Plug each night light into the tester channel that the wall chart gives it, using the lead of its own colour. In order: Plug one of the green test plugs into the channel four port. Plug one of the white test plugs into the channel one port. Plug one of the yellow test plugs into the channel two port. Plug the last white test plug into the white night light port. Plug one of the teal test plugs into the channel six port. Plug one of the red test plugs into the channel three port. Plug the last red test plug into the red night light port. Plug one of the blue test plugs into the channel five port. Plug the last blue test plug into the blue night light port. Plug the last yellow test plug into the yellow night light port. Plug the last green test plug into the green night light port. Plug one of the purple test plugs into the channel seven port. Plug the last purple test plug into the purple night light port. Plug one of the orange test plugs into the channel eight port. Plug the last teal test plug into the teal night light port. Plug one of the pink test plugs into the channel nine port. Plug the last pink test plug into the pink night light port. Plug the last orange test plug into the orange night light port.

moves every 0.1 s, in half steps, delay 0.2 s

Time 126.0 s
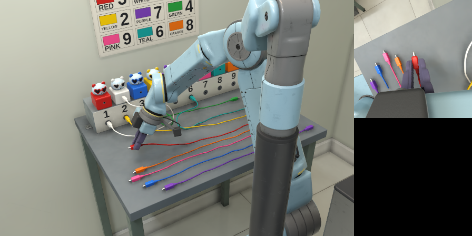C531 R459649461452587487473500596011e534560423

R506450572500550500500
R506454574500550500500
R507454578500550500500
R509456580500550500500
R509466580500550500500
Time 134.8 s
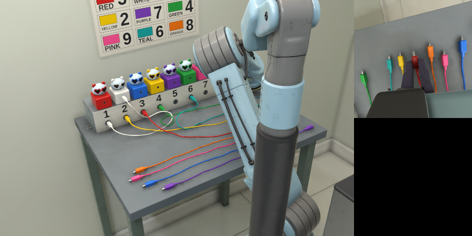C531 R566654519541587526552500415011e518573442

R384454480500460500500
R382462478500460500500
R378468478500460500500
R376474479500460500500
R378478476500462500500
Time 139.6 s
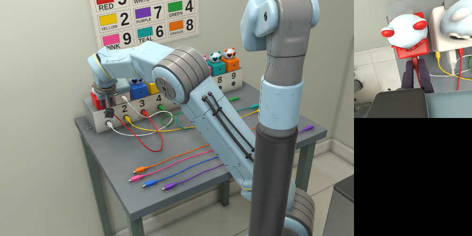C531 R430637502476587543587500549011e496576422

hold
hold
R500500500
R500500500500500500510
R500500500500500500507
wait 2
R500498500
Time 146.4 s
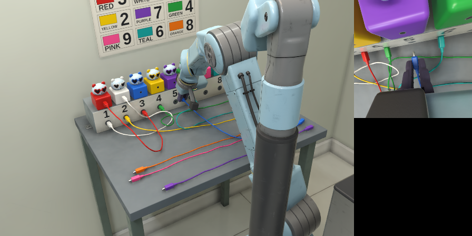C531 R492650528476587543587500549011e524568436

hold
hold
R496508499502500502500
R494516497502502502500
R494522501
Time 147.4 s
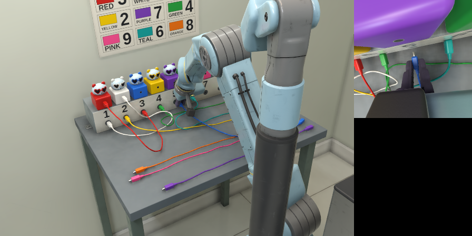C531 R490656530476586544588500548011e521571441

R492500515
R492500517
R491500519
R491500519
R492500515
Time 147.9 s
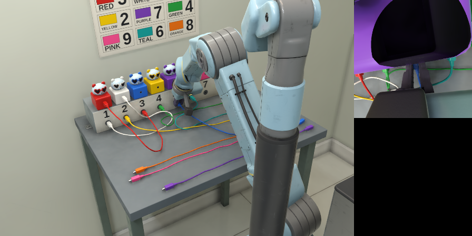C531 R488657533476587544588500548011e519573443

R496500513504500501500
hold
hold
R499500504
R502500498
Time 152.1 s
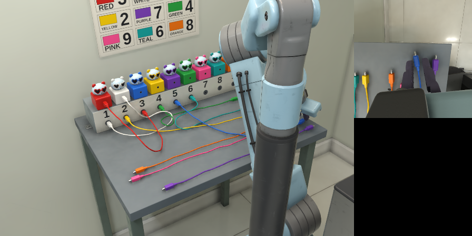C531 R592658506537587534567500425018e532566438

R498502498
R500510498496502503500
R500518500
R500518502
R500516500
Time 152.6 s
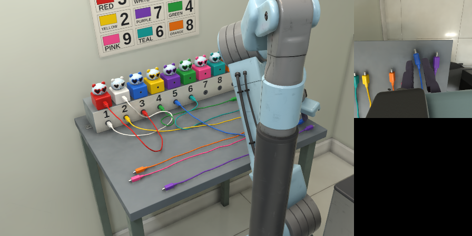C531 R591659505534590528564500424018e531567440

R500510498
R500506500500500500482
hold
hold
hold
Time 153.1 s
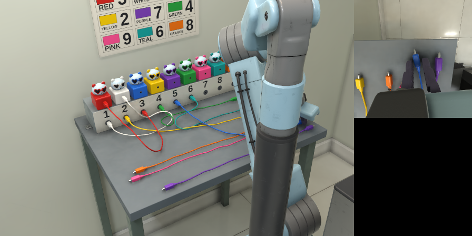C531 R591663506534590528564499423017e532568442

R498496500
R496482499500498500500
R488466500500494500500
R459448498502486500500e481480448
R427438496502476500500e480472424
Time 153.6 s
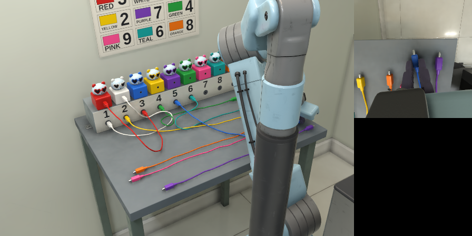C531 R591661506534590528565499424011e532568441

R400436495500466500500e501464405
R391440497500462500500e531462403
R385448498502462500500e539468416
R379454500502462500500e531478433
R375464503502462500500
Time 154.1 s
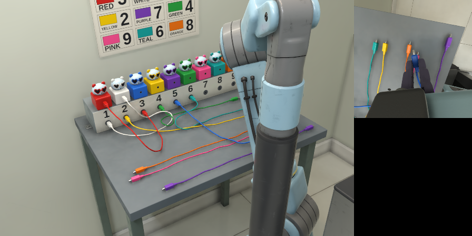C531 R571646505526590536581500442011e532560421

R373470503502462500500
R371476503502462500500
R370480506502460500500
R372482507502460500500
R372482507502462500500
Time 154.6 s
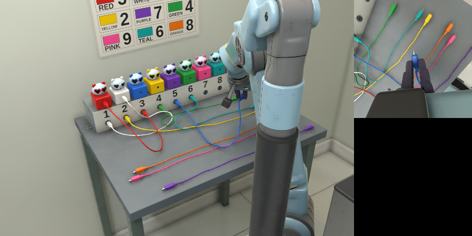C531 R538636505512589545596500474011e536556409

R370484508502462502500
R372484507500462502500
R376484509500462502500
R374488511502460502500
R375490515502460502500
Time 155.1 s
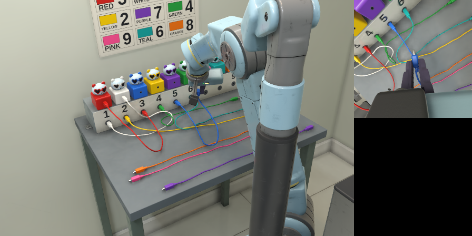C531 R503631506496588548600500510011e529558410

R375492517502462502500
R391496517502470502500
R414500518502476502500
R444506522500484502500e465522525
R473512522e472518520
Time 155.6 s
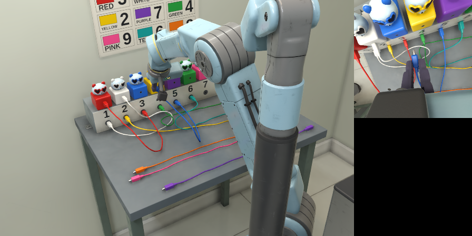C531 R470629509479587545591500542011e517563417

R490510514e487510512
R499504506502500500500
hold
hold
R502508500494500497500
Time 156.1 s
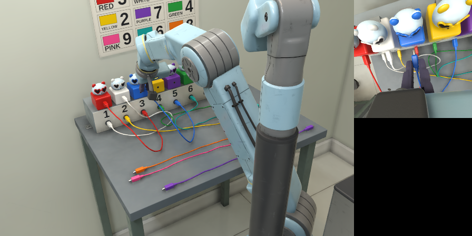C531 R462630513475587543587501549011e511567422

R502518498491500495500
R500526502494500497500
R499526504
R497522508
R495516509
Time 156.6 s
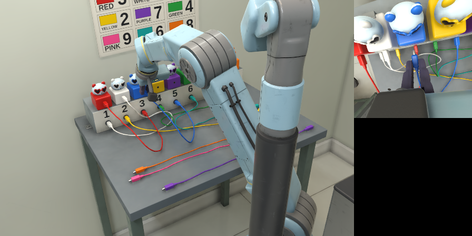C531 R462634513477589540587500549011e510568423

R493508511
R492504513
R492500515
R492502517
R493502519
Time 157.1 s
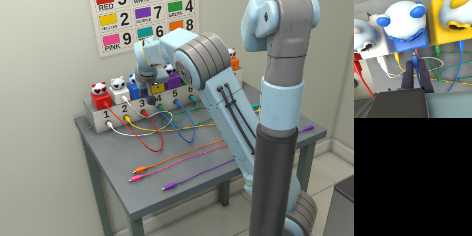C531 R460637515477589540587500549011e508570426

R491502521
R492502517
hold
hold
R499502506
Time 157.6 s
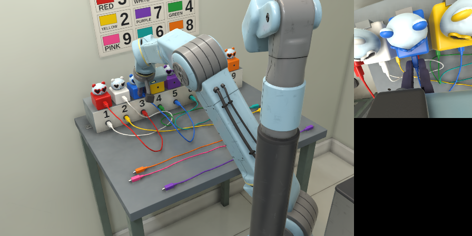C531 R459637517478590538587501548011e506572428

R502502498
R504502497
hold
hold
R500500500500500500500
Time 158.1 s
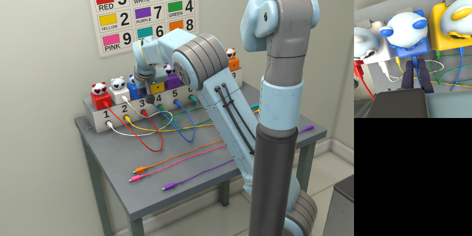C531 R459637517477589540587500549011e507571428

hold
R498500500
hold
R500500500500500500510
R500500500500500500507
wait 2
R502494498
R507482489
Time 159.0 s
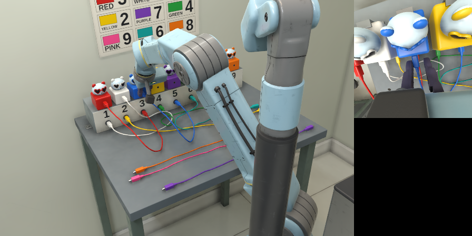C531 R459637517477589540587500549021e507572428

R518472485500504500500
R535472489500514500500
R556480496500524500500
R581490505500536500500
R598502511500544500500
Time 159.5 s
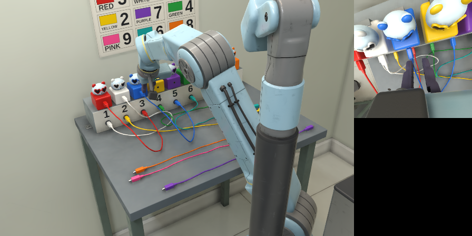C531 R465632515480589541590500543018e509569424

R603510512502548500500
R605514514502548498500
R605516514502546498500
R605518516502546500500
R605520514502548500500
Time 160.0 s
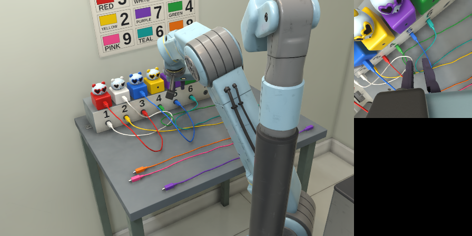C531 R491634518499588547600500503018e513566420

R603520514500546498500e480514515
R607520514500548498500
R605520514502546500500
R605520514502546500500
R605522514502548498500
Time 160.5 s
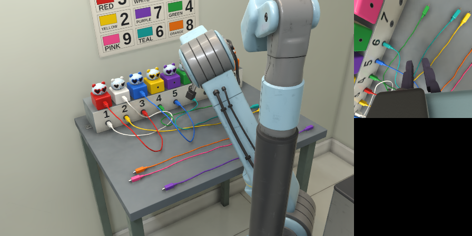C531 R520639523520588543591500459018e510568423

R605528514502548498500
R605534514500546498500
R605538512500544498500
R594542511502542500500
R580546509502536500500
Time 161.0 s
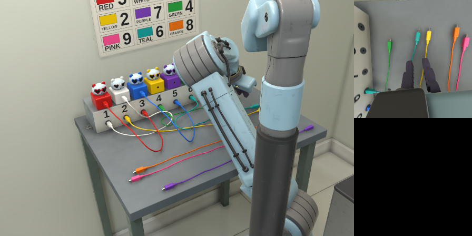C531 R548646527537587532565500424018e507575436

R557544506500526498500
R529536502500512498500
R512526500500504500500
R502512500
hold
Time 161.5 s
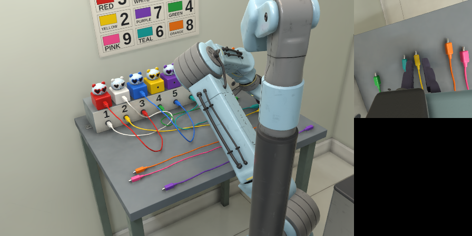C531 R564657529545587522545500411018e506584450

hold
hold
R498508500500502500500
R498516500500502502500
R498520500
R500518500
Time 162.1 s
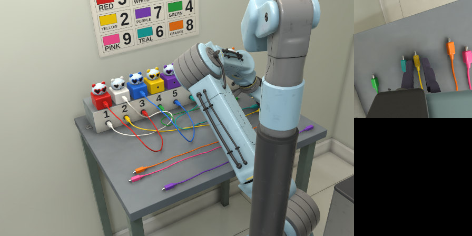C531 R564659529545587522544500410018e506585451

R500514500
R502508500500500500482
hold
hold
hold
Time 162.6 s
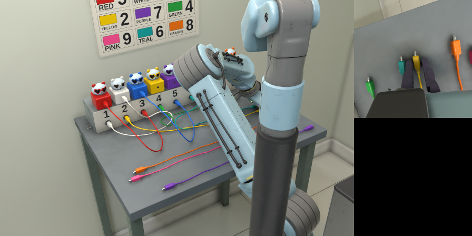C531 R564663529544587522544500410015e506586452

R500498500
R498484500
R492466499500496500500
R471452496500482500500
R447446495500468500500
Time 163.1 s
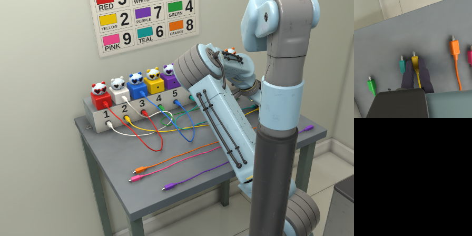C531 R564660529544587522545500411011e506586452

R428446492500458498500
R420452491500452498500
R414458488500448500500e517456433
R414462488500448500500
R410466488500448500500
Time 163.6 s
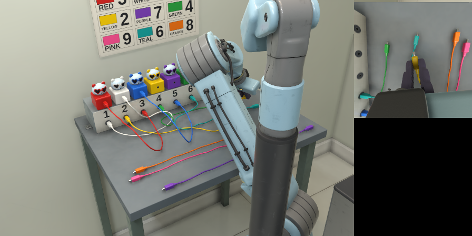C531 R547647526534587536573500432011e508575437

R408470488500448500500
R407472486500450500500
R405472487500450502500
R403472487500450500500
R401472487500450500500
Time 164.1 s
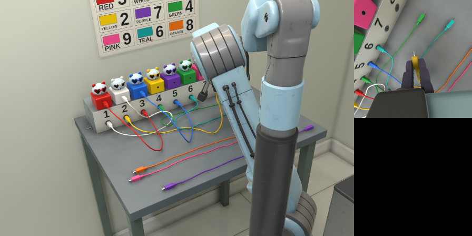C531 R522638522513587548597500474011e516566423

R399474488500450502500
R400476490500450502500
R402480493500452500500
R407482497500454500500
R417488501500458500500
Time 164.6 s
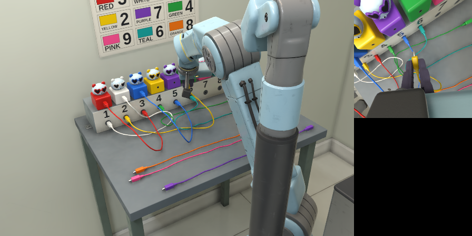C531 R495631519490587549598500521011e522562420

R436496505500468502500
R459506512498482502500
R478512517500492500500
R490508514500498500500
hold
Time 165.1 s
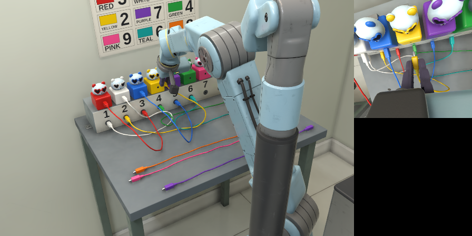C531 R477630520476587544588500548011e520565425

hold
hold
R498510500
R494520501
R494526503
R497526505
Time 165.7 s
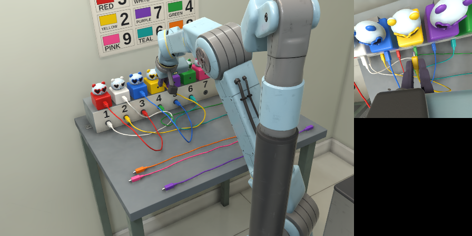C531 R477631521476587544587500549011e519566427

R497520506
R495516509
R494508513
R492504515
R492500515e485510508
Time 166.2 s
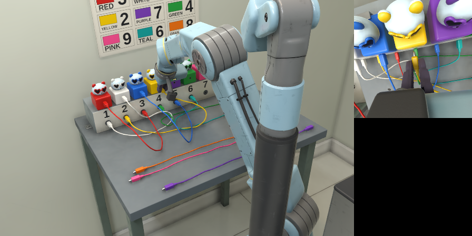C531 R475637523476587544587500548011e516568429

R492502517
R491502519
R491502519
R492502515
hold
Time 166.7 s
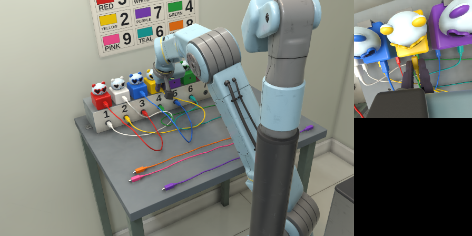C531 R473637526476587543588500548011e514570432

hold
R499502504
R502502500
R504502497
hold
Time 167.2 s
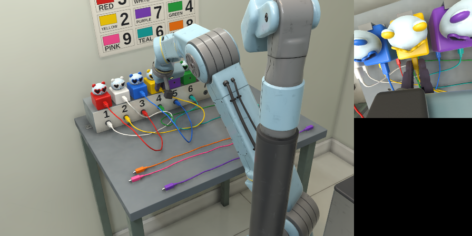C531 R473637526476587543588500548011e513570432

hold
R500500500500500500500
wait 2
R500500500
R500500500500500500510
R500500500500500500507
hold
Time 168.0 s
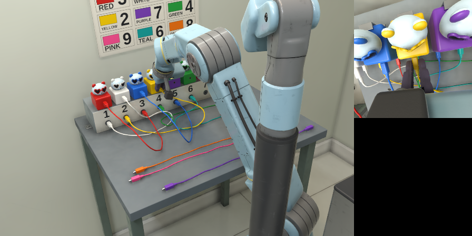C531 R473637526476586544587500549011e514570432

hold
R502494498
R507482489498502500500
R514472486500506500500
R525472491500516500500
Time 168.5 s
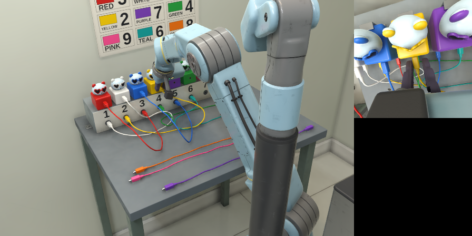C531 R473636526476587544587500549018e514570432

R539484503498528502500
R555496515498542502500
R568508525500550502500
R573516528501552504500
R577518530501552504500
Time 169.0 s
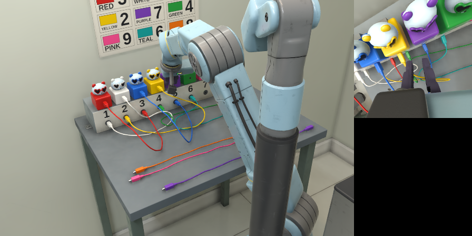C531 R484632526486587548597502524018e515567427

R579522530500552502500
R581524529500554502500
R581524531501552504500
R581524531501552504500
R581526529500552502500
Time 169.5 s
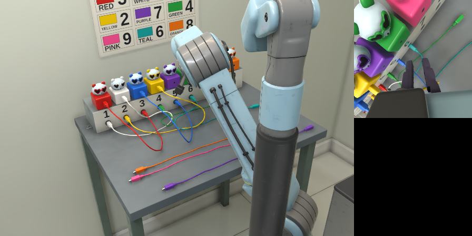C531 R505638535508586550597505475018e508572431

R577526530502552502500e468546545
R581530531502554502500e471552552
R577532530502552502500e480552557
R577536530502552502500e486556562
R571540529502548502500e493558564
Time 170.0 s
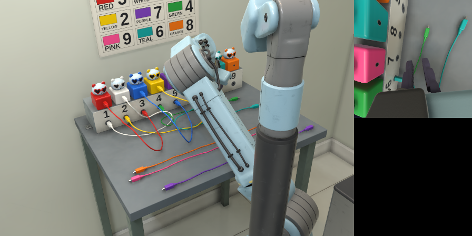C531 R527645543529586541572508432018e501583443

R558542526502540502500e498554557
R543538520502528502500e500546544
R522534515500516500500e500532528
R505524507e498518514
R500514502
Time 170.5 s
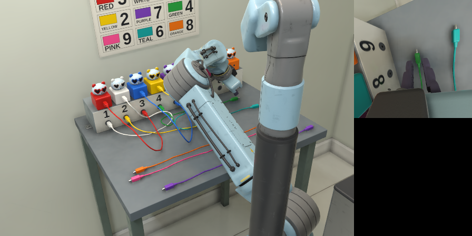C531 R542655550541586530543511410018e499597458

hold
hold
R498508500490488497500
R496516501481478493500
R498518500485484494500
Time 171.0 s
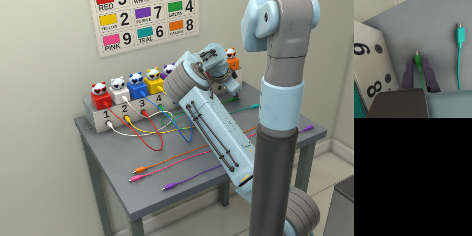C531 R542658551542586529543509410018e499600460

R498518498
R500514500
R500508500500500500482
hold
hold
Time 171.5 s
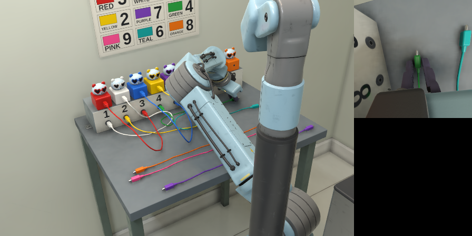C531 R542662551542587525552500414018e500601462

hold
R500498500
R498486500500498500500
R498472498500494500500
R491468495500480500500
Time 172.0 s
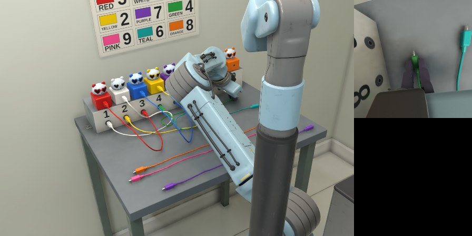C531 R542662551542587525552500414011e500601462

R483470492500464500500
R476472489502454500500
R470472488502448500500
R461468483500446500500
R455462480500446500500
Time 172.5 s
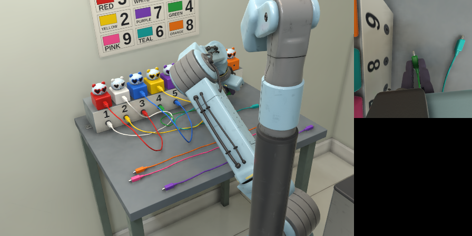C531 R538654549533587537574500433011e503591455

R446452475500446500500
R440448474500446500500
R440448474502446500500
R446452475502448500500
R448456475500446500500
